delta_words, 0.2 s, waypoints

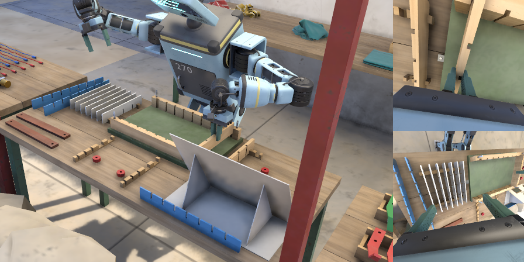R -407 691 1876, 35 90 -25, 79 -43 -44, 110. L 126 895 1467, 0 100 0, -81 0 59, 13. Base. Camera 960, 3 51 86, 100 -5 0

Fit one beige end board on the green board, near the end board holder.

L down 5 close 13 B500500500
